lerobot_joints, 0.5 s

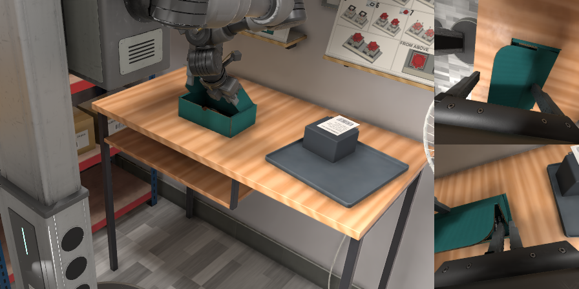R joints 79 3 -119 108 -81 -58 25, 503 -75 927, 65 1 -76, 0 -100 -2, 12. L joints 90 2 -113 82 -69 9 80, 505 44 963, -10 0 -99, 99 1 -10, 110. Torso joints 860. Base. Camera -614 -888 1584, 68 52 -51, 63 -77 5
{"right_j1.pos": 79.0, "right_j2.pos": 3.4, "right_j3.pos": -118.8, "right_j4.pos": 108.5, "right_j5.pos": -80.8, "right_j6.pos": -58.4, "right_j7.pos": 24.6, "right_grip.pos": 11, "left_j1.pos": 90.1, "left_j2.pos": 2.3, "left_j3.pos": -112.5, "left_j4.pos": 81.6, "left_j5.pos": -68.6, "left_j6.pos": 9.0, "left_j7.pos": 80.3, "left_grip.pos": 100, "t1.pos": 860.3, "forward.pos": 0.0, "left.pos": 0.0, "turn_left.pos": 0.0}

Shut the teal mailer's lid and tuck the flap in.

{"right_j1.pos": 86.5, "right_j2.pos": 22.6, "right_j3.pos": -116.3, "right_j4.pos": 100.7, "right_j5.pos": -49.2, "right_j6.pos": -24.3, "right_j7.pos": -16.9, "right_grip.pos": 13, "left_j1.pos": 89.6, "left_j2.pos": 2.0, "left_j3.pos": -112.7, "left_j4.pos": 79.7, "left_j5.pos": -69.2, "left_j6.pos": 12.0, "left_j7.pos": 78.6, "left_grip.pos": 100, "t1.pos": 860.1, "forward.pos": 0.0, "left.pos": 0.0, "turn_left.pos": 0.0}
